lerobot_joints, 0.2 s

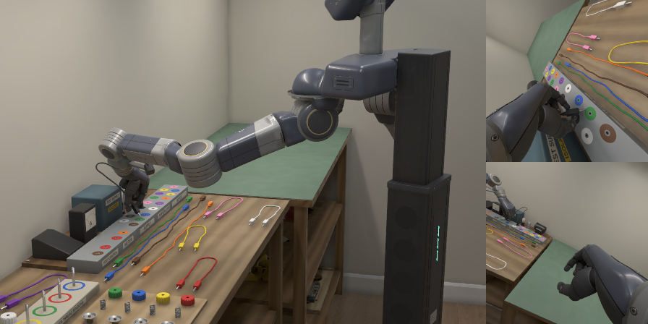R joints 93 47 -38 111 95 -98 -17, 362 -359 242, 22 36 -91, 88 32 34, 14, tips 15 26 125, 15 67 125, 6 44 74, -10 40 66, -21 39 60. L joints 46 72 -75 50 104 -74 -94, 613 296 67, 25 2 -97, -9 100 0, 12, tips 15 -27 124, 15 -66 125, 6 -43 74, -10 -40 66, -22 -39 59. Torso joints 590. Base. Camera -784 1764 681, 55 -80 -24, -82 -57 0
{"right_j1.pos": 93.2, "right_j2.pos": 47.0, "right_j3.pos": -37.7, "right_j4.pos": 110.8, "right_j5.pos": 94.8, "right_j6.pos": -98.1, "right_j7.pos": -16.7, "right_grip.pos": 15, "right_thumb_x.pos": 15.2, "right_thumb_y.pos": 25.7, "right_thumb_z.pos": 124.7, "right_index_x.pos": 15.1, "right_index_y.pos": 66.7, "right_index_z.pos": 125.3, "right_middle_x.pos": 6.3, "right_middle_y.pos": 43.7, "right_middle_z.pos": 74.0, "right_ring_x.pos": -9.8, "right_ring_y.pos": 40.4, "right_ring_z.pos": 65.9, "right_little_x.pos": -21.5, "right_little_y.pos": 38.9, "right_little_z.pos": 59.5, "left_j1.pos": 46.3, "left_j2.pos": 72.4, "left_j3.pos": -74.5, "left_j4.pos": 49.5, "left_j5.pos": 103.6, "left_j6.pos": -74.4, "left_j7.pos": -93.9, "left_grip.pos": 13, "left_thumb_x.pos": 14.9, "left_thumb_y.pos": -27.5, "left_thumb_z.pos": 124.3, "left_index_x.pos": 14.9, "left_index_y.pos": -66.1, "left_index_z.pos": 125.3, "left_middle_x.pos": 6.3, "left_middle_y.pos": -43.4, "left_middle_z.pos": 74.4, "left_ring_x.pos": -9.8, "left_ring_y.pos": -40.1, "left_ring_z.pos": 66.0, "left_little_x.pos": -21.5, "left_little_y.pos": -38.8, "left_little_z.pos": 59.4, "t1.pos": 589.7, "forward.pos": 0.0, "left.pos": 0.0, "turn_left.pos": 0.0}

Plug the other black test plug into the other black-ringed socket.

{"right_j1.pos": 93.3, "right_j2.pos": 47.0, "right_j3.pos": -37.6, "right_j4.pos": 110.8, "right_j5.pos": 94.9, "right_j6.pos": -98.2, "right_j7.pos": -16.7, "right_grip.pos": 15, "right_thumb_x.pos": 15.2, "right_thumb_y.pos": 25.8, "right_thumb_z.pos": 124.7, "right_index_x.pos": 15.1, "right_index_y.pos": 67.0, "right_index_z.pos": 125.4, "right_middle_x.pos": 6.2, "right_middle_y.pos": 43.6, "right_middle_z.pos": 74.0, "right_ring_x.pos": -9.8, "right_ring_y.pos": 40.4, "right_ring_z.pos": 66.0, "right_little_x.pos": -21.3, "right_little_y.pos": 38.9, "right_little_z.pos": 59.6, "left_j1.pos": 41.8, "left_j2.pos": 74.4, "left_j3.pos": -73.9, "left_j4.pos": 41.7, "left_j5.pos": 105.5, "left_j6.pos": -80.5, "left_j7.pos": -98.1, "left_grip.pos": 12, "left_thumb_x.pos": 14.9, "left_thumb_y.pos": -28.2, "left_thumb_z.pos": 124.2, "left_index_x.pos": 14.7, "left_index_y.pos": -65.3, "left_index_z.pos": 124.7, "left_middle_x.pos": 6.2, "left_middle_y.pos": -43.4, "left_middle_z.pos": 74.5, "left_ring_x.pos": -9.6, "left_ring_y.pos": -40.0, "left_ring_z.pos": 66.0, "left_little_x.pos": -21.1, "left_little_y.pos": -39.2, "left_little_z.pos": 59.4, "t1.pos": 589.7, "forward.pos": 0.0, "left.pos": 0.0, "turn_left.pos": 0.0}
